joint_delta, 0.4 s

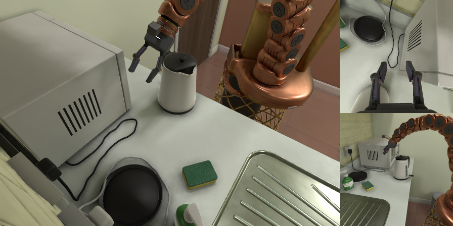R joints 55 8 2 20 14 13 123, 466 -529 238, 52 -40 -76, -24 -91 32, 48. Torso joints 546. Camera 927 -382 600, -66 -8 -75, -16 99 4

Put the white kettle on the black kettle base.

R530471555505429534329516
